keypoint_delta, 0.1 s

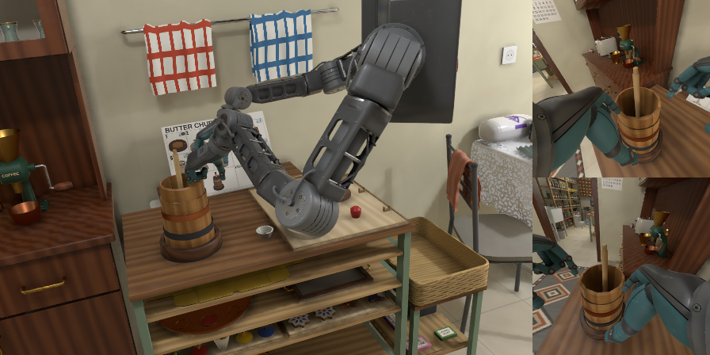R -215 497 1369, 3 89 -45, -100 0 -5, 54, tips 15 0 124, 15 94 125, 7 44 74, -10 40 66. L -213 497 1226, -1 92 40, 100 -1 5, 54, tips 16 1 125, 15 -94 125, 6 -44 75, -10 -40 67. Base. Camera 749, -3 38 92, 100 8 0

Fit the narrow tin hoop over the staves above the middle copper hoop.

R547513506505500502496501501t500500500i500500500m500500500r500500500 L549515507505499499496499499t500500500i500499500m500499500r500500500 B500500500
